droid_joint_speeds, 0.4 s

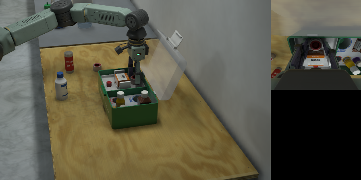R joints -15 101 85 80 80 97 129, 750 -258 92, 0 0 -100, -27 -96 0, 48. Torso joints 549. Base. Camera 15 -1486 883, 44 74 -51, 86 -50 2

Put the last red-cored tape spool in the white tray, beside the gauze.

[-0.03, 0.13, -0.11, -0.07, -0.10, 0.14, 0.06, 0.49, 0.000, 0.000, 0.000, 0.000]
